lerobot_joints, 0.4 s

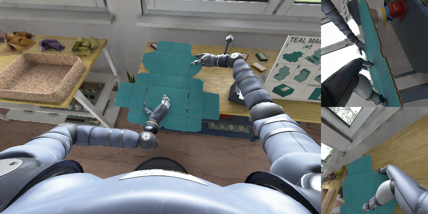R joints 54 26 -36 48 102 -56 29, 719 -148 846, -8 97 -24, 93 -1 -36, 96, tips 15 -10 124, 21 100 126, 4 104 125, -12 104 122, -28 102 103. L joints 35 31 -92 120 -46 -78 18, 452 46 764, 86 39 -32, -45 88 -14, 96, tips 17 13 123, 20 -106 124, 4 -106 125, -12 -107 122, -28 -104 102. Torso joints 592. Base. Head 3 59. Camera 117 4 1288, 52 3 -85, 5 -100 0
{"right_j1.pos": 53.7, "right_j2.pos": 25.7, "right_j3.pos": -35.9, "right_j4.pos": 48.1, "right_j5.pos": 102.0, "right_j6.pos": -55.7, "right_j7.pos": 28.7, "right_grip.pos": 100, "right_thumb_x.pos": 15.2, "right_thumb_y.pos": -9.8, "right_thumb_z.pos": 123.7, "right_index_x.pos": 20.8, "right_index_y.pos": 99.7, "right_index_z.pos": 126.1, "right_middle_x.pos": 4.0, "right_middle_y.pos": 103.6, "right_middle_z.pos": 125.3, "right_ring_x.pos": -12.5, "right_ring_y.pos": 104.3, "right_ring_z.pos": 121.7, "right_little_x.pos": -28.1, "right_little_y.pos": 102.3, "right_little_z.pos": 103.2, "left_j1.pos": 34.8, "left_j2.pos": 30.7, "left_j3.pos": -92.3, "left_j4.pos": 120.3, "left_j5.pos": -46.4, "left_j6.pos": -78.4, "left_j7.pos": 17.7, "left_grip.pos": 100, "left_thumb_x.pos": 17.4, "left_thumb_y.pos": 12.7, "left_thumb_z.pos": 122.6, "left_index_x.pos": 19.6, "left_index_y.pos": -105.8, "left_index_z.pos": 124.1, "left_middle_x.pos": 3.8, "left_middle_y.pos": -105.9, "left_middle_z.pos": 125.1, "left_ring_x.pos": -12.5, "left_ring_y.pos": -106.9, "left_ring_z.pos": 121.5, "left_little_x.pos": -28.1, "left_little_y.pos": -104.4, "left_little_z.pos": 102.2, "t1.pos": 592.1, "forward.pos": 0.0, "left.pos": 0.0, "turn_left.pos": 0.0, "pan.pos": 3.1, "tilt.pos": 58.6}

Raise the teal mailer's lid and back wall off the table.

{"right_j1.pos": 54.3, "right_j2.pos": 27.2, "right_j3.pos": -35.8, "right_j4.pos": 49.4, "right_j5.pos": 104.6, "right_j6.pos": -61.3, "right_j7.pos": 30.5, "right_grip.pos": 100, "right_thumb_x.pos": 15.1, "right_thumb_y.pos": -9.9, "right_thumb_z.pos": 123.1, "right_index_x.pos": 20.8, "right_index_y.pos": 106.3, "right_index_z.pos": 123.9, "right_middle_x.pos": 4.0, "right_middle_y.pos": 104.2, "right_middle_z.pos": 125.1, "right_ring_x.pos": -12.5, "right_ring_y.pos": 104.7, "right_ring_z.pos": 121.6, "right_little_x.pos": -28.1, "right_little_y.pos": 102.4, "right_little_z.pos": 103.2, "left_j1.pos": 38.8, "left_j2.pos": 30.5, "left_j3.pos": -86.8, "left_j4.pos": 123.7, "left_j5.pos": -23.1, "left_j6.pos": -79.8, "left_j7.pos": 10.9, "left_grip.pos": 92, "left_thumb_x.pos": 23.5, "left_thumb_y.pos": 8.4, "left_thumb_z.pos": 123.5, "left_index_x.pos": 23.2, "left_index_y.pos": -105.7, "left_index_z.pos": 124.0, "left_middle_x.pos": 3.8, "left_middle_y.pos": -105.9, "left_middle_z.pos": 125.0, "left_ring_x.pos": -12.5, "left_ring_y.pos": -106.9, "left_ring_z.pos": 121.5, "left_little_x.pos": -28.1, "left_little_y.pos": -104.4, "left_little_z.pos": 102.2, "t1.pos": 592.2, "forward.pos": -0.2, "left.pos": 0.0, "turn_left.pos": 0.0, "pan.pos": 3.0, "tilt.pos": 58.6}
